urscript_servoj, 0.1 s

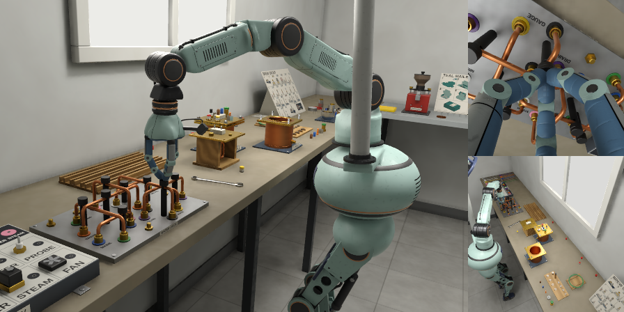R joints -63 57 50 -6 70 -25, 306 601 975, 1 0 -100, 1 100 0, 0, tips 0 -7 148, 7 4 148, -7 4 148. Torso joints 304. Base. Camera -279 1381 1306, 44 -86 -28, -88 -47 5
servoj([-1.0949, 0.9980, 0.8695, -0.1055, 1.2253, -0.4333])
rq_move(255)
set_thumb([0.000, -0.007, 0.148])
set_index([0.007, 0.004, 0.148])
set_middle([-0.007, 0.004, 0.148])
set_torso([0.304])
set_base([0.000, 0.000, 0.0000])

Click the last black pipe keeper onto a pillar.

servoj([-1.0936, 1.0102, 0.8695, -0.1059, 1.2139, -0.4332])
set_thumb([0.000, -0.002, 0.145])
set_index([0.000, 0.000, 0.144])
set_middle([0.000, 0.001, 0.144])
